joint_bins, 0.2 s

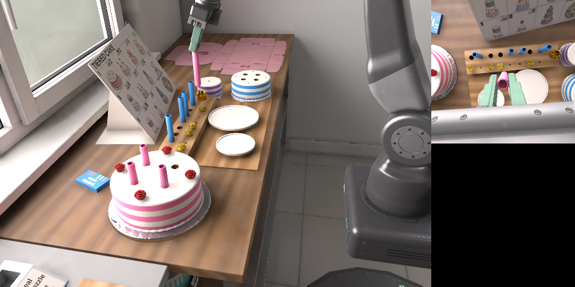R joints 20 29 69 7 64 -23, 597 -238 291, 34 0 -94, 1 -100 1, 17. Torso joints 404. Base. Camera 282 734 612, 23 -81 -53, -97 -24 -6

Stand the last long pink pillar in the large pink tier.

112 114 146 123 122 145 26 128 128 128 128
